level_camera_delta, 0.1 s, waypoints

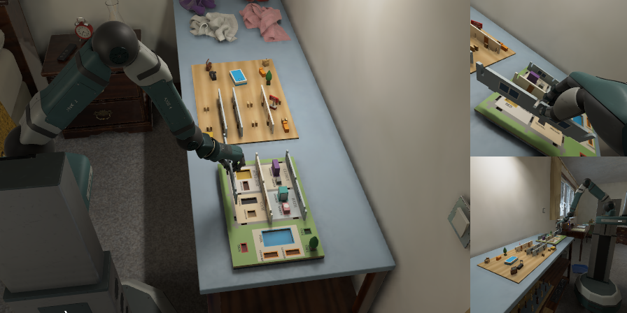R -9 1062 970, 2 98 18, 99 -4 13, 1, tips 15 39 124, 24 55 126, 6 55 125. Base. Camera 1214, 0 72 69, 100 0 0

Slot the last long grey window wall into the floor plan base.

R501500500501499500500t502520492i498490496m499491495 B470500500
